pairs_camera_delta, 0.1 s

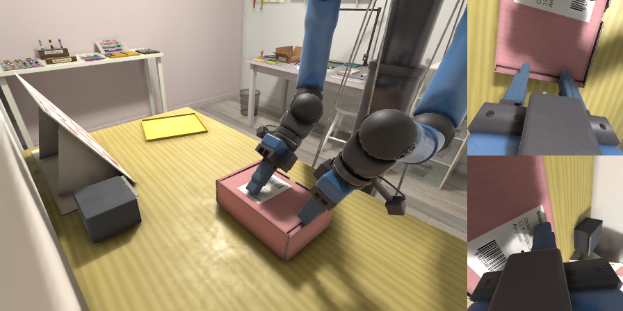R 47 76 610, -56 83 -3, -54 -39 -75, 0. L 167 115 546, -27 65 71, 75 -32 58, 50. Base. Camera 467, 2 -86 -51

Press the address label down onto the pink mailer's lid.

R: position x=+0 y=+4 z=+2 | L: position x=+0 y=+3 z=+2 rotation rx=-0.2 ry=-0.1 rz=+0.1 grip=+1 | base forward=+0 left=+0 turn_left=+0.0
